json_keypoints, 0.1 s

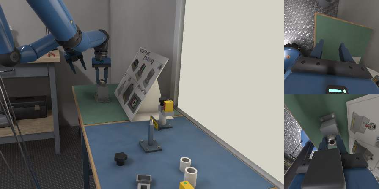R 560 120 101, 0 -1 -100, 86 -51 1, 32. L 555 345 124, 42 12 -90, 84 -42 34, 52. Base. Camera -126 -941 410, 65 71 -29, 74 -67 3
{"right": {"points": [559.9, 121.0, 220.5, 538.1, 133.6, 100.4, 582.6, 107.0, 100.7]}, "left": {"points": [504.8, 330.6, 232.2, 585.1, 329.7, 136.1, 524.5, 359.5, 112.0]}, "base": [0.0, 0.0, 0.000]}

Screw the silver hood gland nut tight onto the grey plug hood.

{"right": {"points": [560.2, 120.9, 220.1, 545.2, 140.8, 100.0, 574.2, 99.2, 100.2]}, "left": {"points": [504.6, 330.5, 232.4, 584.9, 329.6, 136.3, 524.3, 359.4, 112.1]}, "base": [-0.1, 0.0, 0.000]}
